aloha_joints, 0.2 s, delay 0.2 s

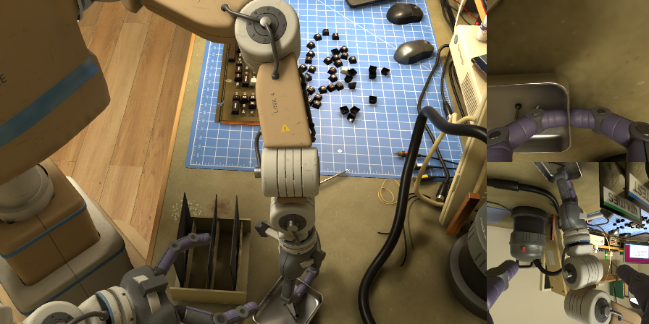R joints 76 9 -80 72 -30 10 -23, 479 139 222, 13 91 -39, -99 14 0, 105, tips 0 -61 146, 0 61 147. L joints 87 25 -115 67 -57 -3 57, 513 290 4, 20 4 -98, -20 98 0, 0, tips 0 8 128, 0 -7 129. Torso joints 510. Camera 728 -41 868, -46 40 -79, 66 75 0
[1.518, 0.429, -2.016, 1.167, -0.988, -0.050, 0.990, 0.00, 0.000, 0.008, 0.128, 0.000, -0.007, 0.129, 1.319, 0.154, -1.402, 1.263, -0.526, 0.176, -0.407, 0.84, 0.000, -0.061, 0.146, 0.000, 0.061, 0.147, 0.510]

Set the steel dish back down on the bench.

[1.516, 0.429, -2.018, 1.168, -0.988, -0.052, 0.989, 0.17, 0.000, 0.020, 0.130, 0.000, -0.019, 0.130, 1.319, 0.155, -1.402, 1.268, -0.526, 0.173, -0.406, 0.84, 0.000, -0.062, 0.146, 0.000, 0.061, 0.147, 0.510]
